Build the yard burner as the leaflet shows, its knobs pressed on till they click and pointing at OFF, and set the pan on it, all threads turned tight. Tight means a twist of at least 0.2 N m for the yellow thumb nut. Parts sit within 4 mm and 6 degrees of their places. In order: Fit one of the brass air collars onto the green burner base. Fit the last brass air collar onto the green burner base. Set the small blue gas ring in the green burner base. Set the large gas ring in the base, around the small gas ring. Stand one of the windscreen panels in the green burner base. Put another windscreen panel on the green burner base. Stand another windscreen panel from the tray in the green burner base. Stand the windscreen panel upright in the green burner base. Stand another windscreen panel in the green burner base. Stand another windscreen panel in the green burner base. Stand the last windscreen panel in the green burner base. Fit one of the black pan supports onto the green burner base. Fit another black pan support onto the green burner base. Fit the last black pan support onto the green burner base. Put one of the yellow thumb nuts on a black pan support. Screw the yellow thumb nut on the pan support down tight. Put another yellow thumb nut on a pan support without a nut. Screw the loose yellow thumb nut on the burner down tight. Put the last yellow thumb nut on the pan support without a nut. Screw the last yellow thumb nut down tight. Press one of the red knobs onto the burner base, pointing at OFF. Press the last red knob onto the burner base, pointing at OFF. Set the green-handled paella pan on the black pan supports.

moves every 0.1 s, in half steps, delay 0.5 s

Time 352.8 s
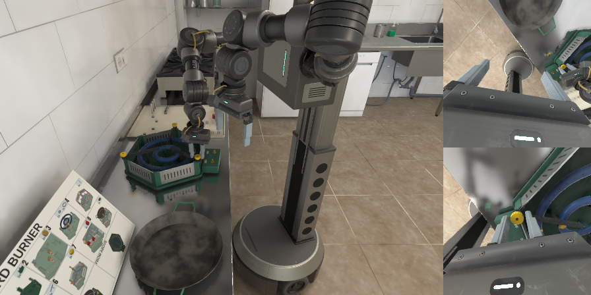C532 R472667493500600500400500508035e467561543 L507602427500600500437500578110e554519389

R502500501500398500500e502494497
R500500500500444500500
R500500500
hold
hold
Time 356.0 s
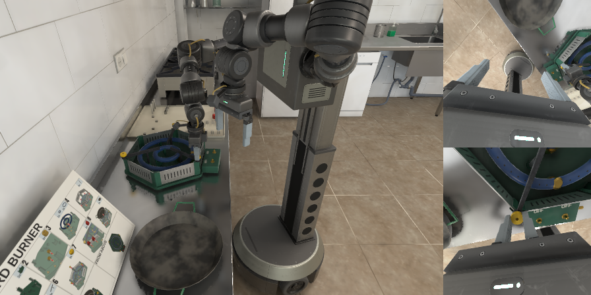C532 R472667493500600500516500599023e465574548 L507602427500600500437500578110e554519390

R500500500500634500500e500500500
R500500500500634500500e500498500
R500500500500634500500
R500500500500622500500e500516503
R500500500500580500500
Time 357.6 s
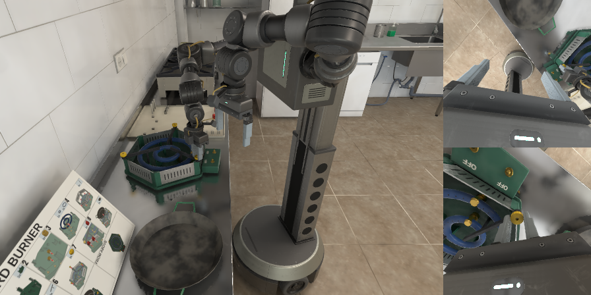C532 R472667493500600500566500425033e465576549 L507602427500600500437500578110e554519390

R500498500500368500500
R500498500500368500500
R502500501500366500500
R499500502500366500500e508460483
R499500502500366500500
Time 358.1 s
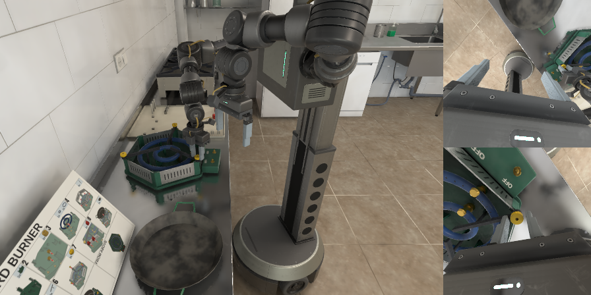C532 R473667493500600500587500451035e465574548 L507602427500600500437500578110e554519390

R500498500500366500500
R500498500500366500500e505482491
R499498502500368500500e498494499
R500500500500366500500e498506503 Le500498500
R500502500500366500500e499502502 Le500502500
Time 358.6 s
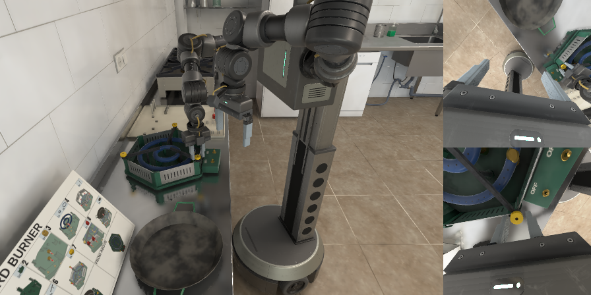C532 R473667493500600500583500556035e466565545 L507602427500600500437500578110e554519390

R500500500500366500500e501498498
R500500500500366500500e499500502 Le500500500
R502500501500366500500e499500502
R500498500500366500500e500498500
R500500500500368500500e499500502 Le500498500
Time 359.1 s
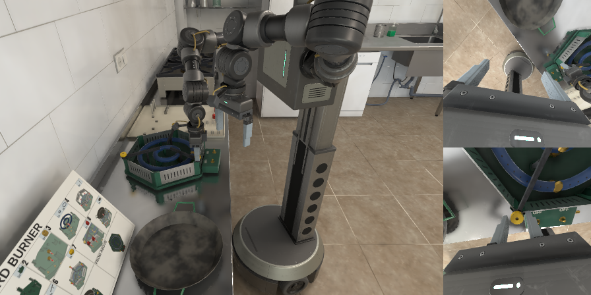C532 R472667493500600500486500599035e467561543 L507602427500600500437500578110e554519390

R500500500500366500500e499502502
R500500500500366500500e499498502 Le502500501
R500498500500366500500e501494498
R500500500501368498500e498500499
R502502501501366498500e500498497
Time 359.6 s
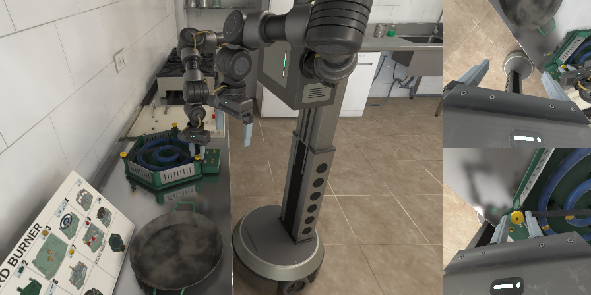C532 R473667493500600500404499530035e467561543 L507602427500600500437500578110e554518390

R502500501500376500500
R500498500500422500500
R500500500500466500500
hold
hold
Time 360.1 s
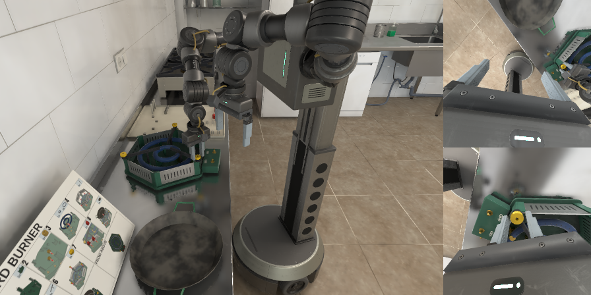C532 R472667493500600500431500427035e467561543 L507602427500600500437500578110e554518390

R499500502500502500465
hold
hold
hold
hold
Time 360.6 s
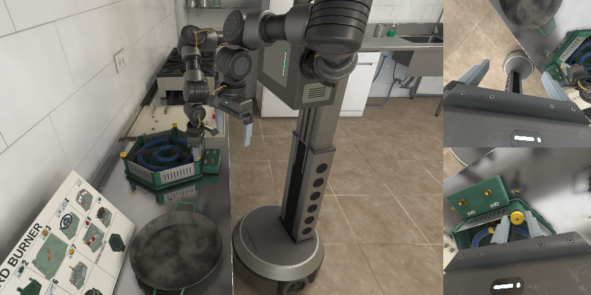C532 R473667493500600500483500401035e468559541 L507602427500600500437500578110e554518390

R502498501500530500500
R502500501500576500500
R502500501500614500500
R502500501500628500500
R500498500500630500500
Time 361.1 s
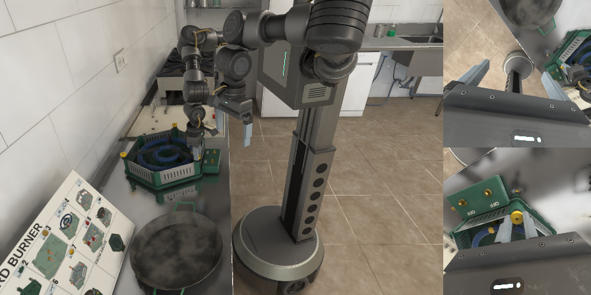C532 R472667493500600500482500402024e468559542 L507602427500600500437500578110e554518390

R501500498500630500500
R501500498500630500500
R500500500499630502500
R500500500499630502500
R500498500499630502500e498520506
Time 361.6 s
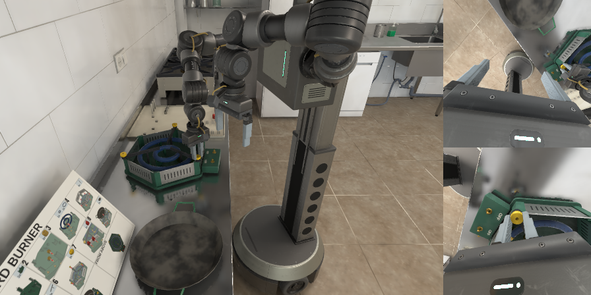C532 R472667494500600500420500440024e466564544 L507602427500600500437500578110e554518390

R500498500500630500500e499508504
R500500500500632500500e500496500
R500500500500632500500e500496500
R500500500500630500500e500498500
R500500500500628500500e500500500
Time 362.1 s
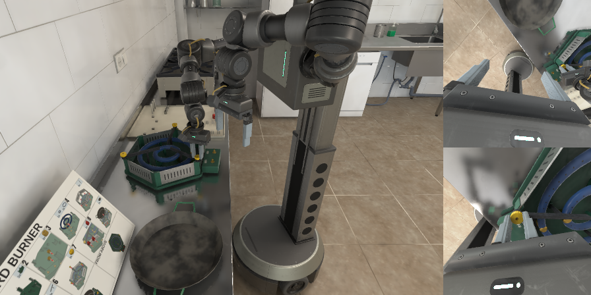C532 R473667494500600500409500542024e465573548 L507602427500600500437500578110e554518390

R500500500500630500500e499502504
R500500500500630500500e500498497
R499500502502632501500e500502503
R499500502502630501500e501500498
R499500502500630500500e500500497
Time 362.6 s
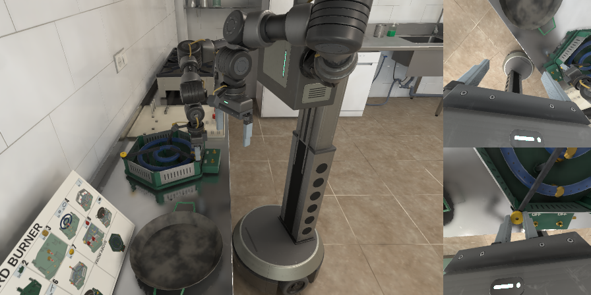C532 R473667493500600500496500600024e465573548 L507602427500600500437500578110e554518390

R499500502500600500500e500492497
R500500503500554500500
hold
hold
hold
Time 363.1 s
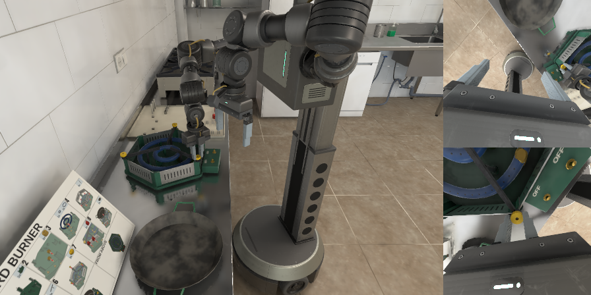C532 R473667493500600500587500550024e465574548 L507602427500600500437500578110e554518390

R502500501500538500500
R502500501500572500500e500512503
R502500501500564500500
hold
hold
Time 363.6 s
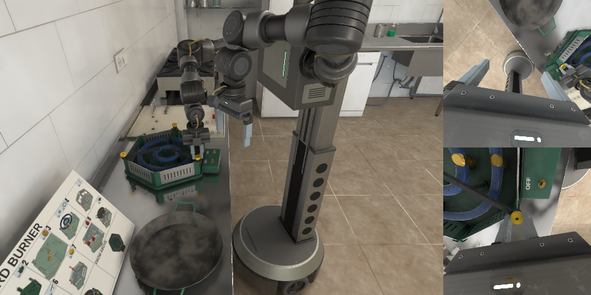C532 R472667493500600500598500518024e465573548 L507602427500600500437500578110e554518390

hold
hold
R502500501500502500511
hold
hold
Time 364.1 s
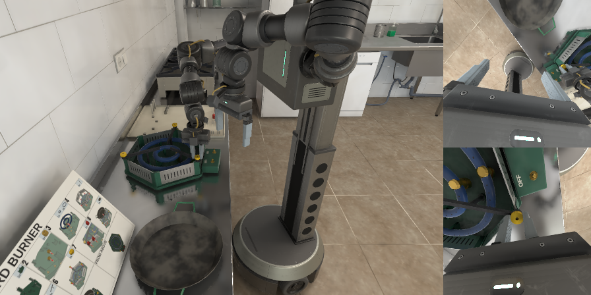C532 R472667493500600500599500484024e465574549 L507602427500600500437500578110e554518390

R500498500
R499486502e498480496
R499466502e495458496
R494452521500496500493e486444515
R489454557500490500500e471454551
R479468595500480500500e462464589
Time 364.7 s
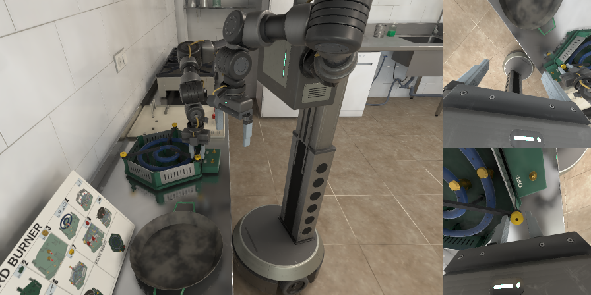C532 R473667494500600500598500483035e465575549 L507602427500600500437500578110e554518390

R473490623500466500500e458476609
R468504637501452498500
R467514641501442498500
R467512638501438498500
R469510635500438500500
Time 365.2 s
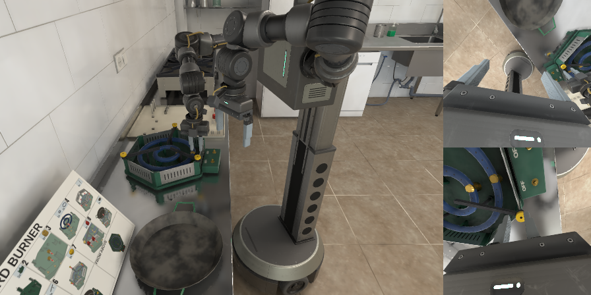C532 R471659500500600500599500487028e462566552 L508602427500600500437500578110e554518390

R469512638500436500500e498486630
R471512639500436500500e507484625
R472512640500434500500
R477512638500434500500
R484514639502430501500e534508630
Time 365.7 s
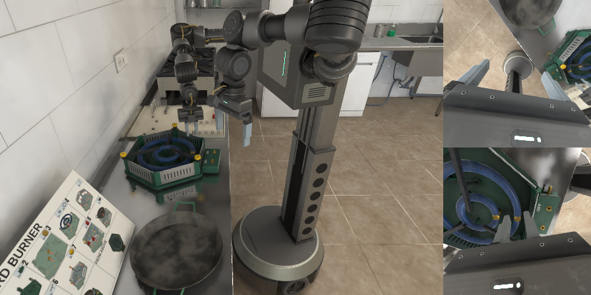C532 R463660532500600500595500530028e454562582 L507602427500600500437500578110e554518390

R494516639502428501500e544516633
R507518639500426500500e555518631
R517520639500424500500e568524631 Le500504500
R529520636500420500500e579522624
R540520632502418501500e588524618
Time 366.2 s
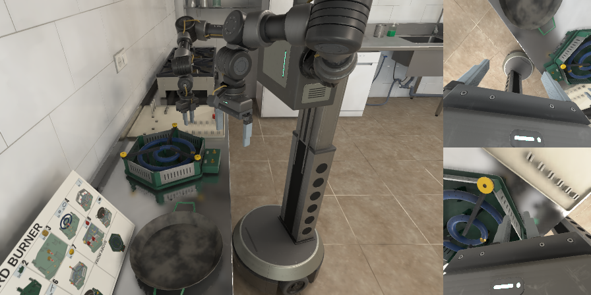C532 R456663566500600499566500575028e456559614 L507602427500600500437500578110e554518390

R550520622500416500500e594522608
R556520611500416500500e594514595
R561518600500416500500e595514580
R571520595502420501500e601512578
R573518589502432501500
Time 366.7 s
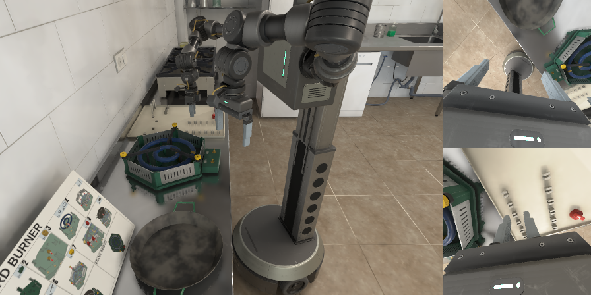C532 R459668600500600500508500600028e470564646 L507602427500600500437500578110e554518390

R570518577500450500500
R557514557500470500500
R544510541500484500500
R529506528
R523506520
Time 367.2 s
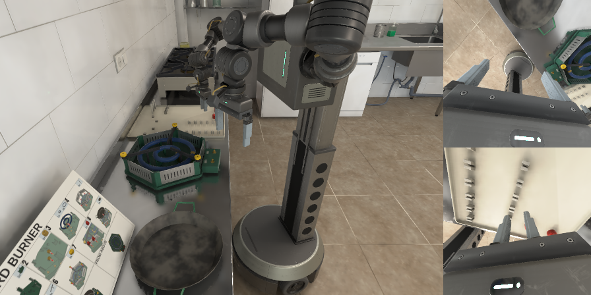C532 R473673626500600500444500583028e493568669 L507602427500600500437500578110e554518390

R516504512
R511502509
R508502506
hold
R503500502
